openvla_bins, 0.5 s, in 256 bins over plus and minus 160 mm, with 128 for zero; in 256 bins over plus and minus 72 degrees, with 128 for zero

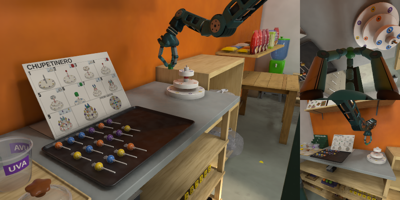R 107 -188 1229, 6 96 29, 100 -6 1, 21, tips 0 -18 150, 17 10 151, -17 10 152. Base. Camera 1237, -1 -94 -33

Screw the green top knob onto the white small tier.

192 94 176 131 123 131 11 128 128 128 128 128 128 128 128 128 128 128 128
